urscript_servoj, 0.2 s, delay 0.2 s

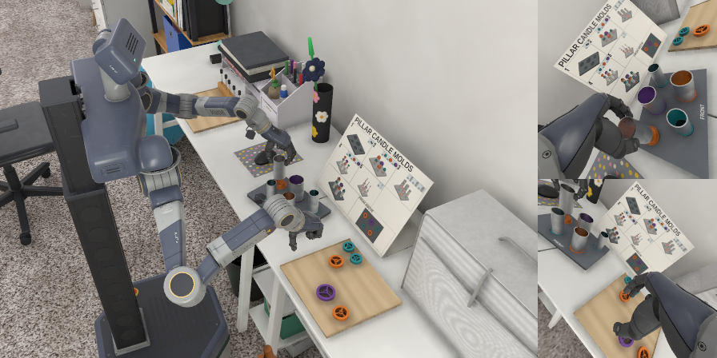R joints 88 62 -77 105 75 -73 -15, 444 -346 162, 0 1 -100, 91 42 1, 57, tips 15 10 125, 23 82 125, 7 82 125, -10 40 66, -21 39 59. L joints 34 56 -74 96 41 -73 25, 531 63 132, 0 0 -100, -89 46 0, 38, tips 15 -19 124, 24 -71 125, 6 -73 125, -10 -43 56, -22 -42 51. Torso joints 521. Base. Camera -19 -1336 1323, 26 72 -65, 94 -35 -1
servoj([1.5362, 1.0757, -1.3363, 1.8372, 1.3015, -1.2684, -0.2677]) # right
rq_move(103) # right
set_thumb([0.015, 0.010, 0.125]) # right
set_index([0.023, 0.082, 0.125]) # right
set_middle([0.007, 0.082, 0.125]) # right
set_ring([-0.010, 0.040, 0.066]) # right
set_little([-0.021, 0.039, 0.059]) # right
servoj([0.5898, 0.9852, -1.2847, 1.6792, 0.7191, -1.2767, 0.4295]) # left
rq_move(155) # left
set_thumb([0.015, -0.019, 0.124]) # left
set_index([0.024, -0.071, 0.125]) # left
set_middle([0.006, -0.073, 0.125]) # left
set_ring([-0.010, -0.043, 0.056]) # left
set_little([-0.022, -0.042, 0.051]) # left
set_torso([0.521])
set_base([0.000, 0.000, 0.0000])

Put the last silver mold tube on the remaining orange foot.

rq_move(104) # right
servoj([0.5963, 0.9295, -1.3193, 1.6432, 0.6692, -1.2170, 0.4128]) # left
rq_move(194) # left
set_thumb([0.016, -0.036, 0.121]) # left
set_index([0.023, -0.062, 0.123]) # left
set_middle([0.006, -0.064, 0.122]) # left
set_base([0.000, 0.000, -0.0001])
